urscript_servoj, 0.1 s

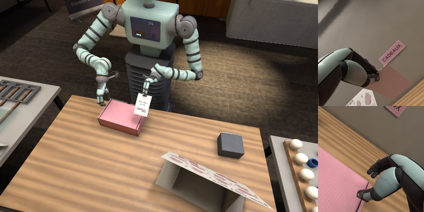R joints 45 40 -48 111 48 -88 96, 511 -93 944, 12 21 -97, 99 -1 12, 40, tips 13 11 105, 18 64 105, 3 65 105. L joints 11 28 -42 129 105 68 -131, 456 124 1026, 86 0 -51, -51 0 -86, 0, tips 13 -34 104, 17 -42 105, 3 -43 105. Torso joints 302. Base. Camera 1020 353 1689, -60 -16 -78, -29 96 4
servoj([0.7778, 0.6900, -0.8294, 1.9365, 0.8339, -1.5297, 1.6760]) # right
rq_move(128) # right
set_thumb([0.013, 0.011, 0.105]) # right
set_index([0.018, 0.064, 0.105]) # right
set_middle([0.003, 0.065, 0.105]) # right
servoj([0.1982, 0.4940, -0.7322, 2.2531, 1.8399, 1.1873, -2.2817]) # left
rq_move(255) # left
set_thumb([0.013, -0.034, 0.104]) # left
set_index([0.017, -0.042, 0.105]) # left
set_middle([0.003, -0.043, 0.105]) # left
set_torso([0.302])
set_base([0.000, 0.000, 0.0000])

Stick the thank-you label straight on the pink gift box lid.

servoj([0.7875, 0.7046, -0.8218, 1.9200, 0.8605, -1.5091, 1.6475]) # right
rq_move(153) # right
set_thumb([0.013, 0.015, 0.105]) # right
set_index([0.018, 0.059, 0.105]) # right
set_middle([0.003, 0.060, 0.105]) # right
servoj([0.2559, 0.3137, -0.8181, 2.1063, 1.7212, 1.2059, -2.2922]) # left
set_thumb([0.014, -0.046, 0.100]) # left
set_index([0.017, -0.033, 0.101]) # left
set_middle([0.004, -0.039, 0.103]) # left
set_base([0.000, 0.000, 0.0003])
